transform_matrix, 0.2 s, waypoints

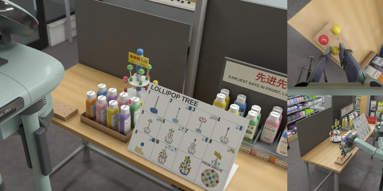R 515 312 93, 35 -16 -92, 64 -67 37, 24. Base. Camera -383 -745 946, 74 39 -55, 49 -87 4
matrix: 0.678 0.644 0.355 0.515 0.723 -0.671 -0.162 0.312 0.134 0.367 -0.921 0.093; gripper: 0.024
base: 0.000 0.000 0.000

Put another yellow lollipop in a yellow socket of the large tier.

matrix: 0.678 0.645 0.353 0.515 0.723 -0.672 -0.160 0.311 0.134 0.364 -0.922 0.117; gripper: 0.014
